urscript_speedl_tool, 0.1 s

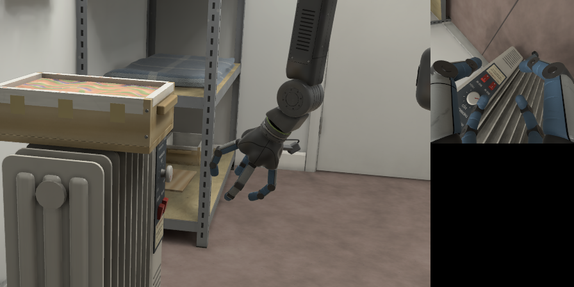R 63 401 1188, -45 84 32, -23 24 -95, 86, tips 0 -54 147, 47 0 146, 0 47 146, -47 0 146. Camera 898, 1 26 97, 100 -5 0

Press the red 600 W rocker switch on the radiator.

speedl(in_tool([0.018, 0.050, 0.181, -0.08, -0.68, -0.14]), a=5)
rq_move(97)
set_thumb([0.000, -0.021, 0.001])
set_index([0.047, 0.000, 0.007])
set_middle([0.000, 0.048, 0.007])
set_ring([-0.048, 0.000, 0.007])
